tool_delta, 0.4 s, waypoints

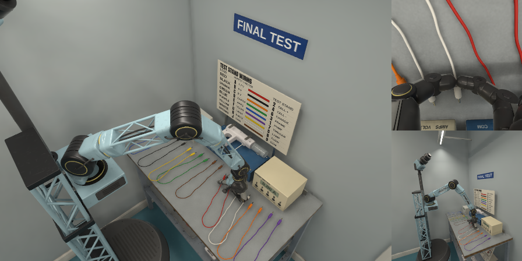R 178 1320 833, 3 100 3, -55 0 83, 0, tips 0 -13 159, 30 125 157, 0 9 161, -30 125 157. Camera 1326, -3 69 72, 100 4 0

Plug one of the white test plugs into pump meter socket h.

R500500499t500504497i500490508m500492496r500490508
